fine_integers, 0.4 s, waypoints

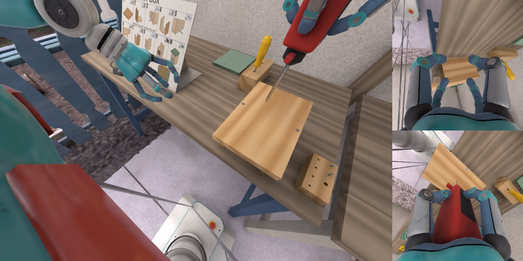R 400 40 1171, 0 2 -100, 99 -17 -1, 34, tips 0 -25 122, 22 0 122, 0 23 122, -26 0 122. L 337 283 994, 37 -51 -77, 59 77 -23, 56, tips 0 35 123, 35 0 123, 0 -35 123, -35 0 123. Base. Head 35 55. Camera 135 42 1226, 47 33 -82, 57 -82 0
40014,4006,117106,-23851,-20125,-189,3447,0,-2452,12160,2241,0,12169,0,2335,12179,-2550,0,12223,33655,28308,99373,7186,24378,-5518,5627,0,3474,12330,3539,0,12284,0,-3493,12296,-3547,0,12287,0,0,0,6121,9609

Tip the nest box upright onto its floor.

37243,-4726,117552,-23845,-20126,-152,1946,0,1454,9060,-2464,0,7261,0,-2463,7268,2449,0,7215,30493,23406,98923,4994,22607,-7659,5639,0,3474,12230,3439,0,12284,0,-3393,12296,-3447,0,12287,-6,0,4,6117,9606
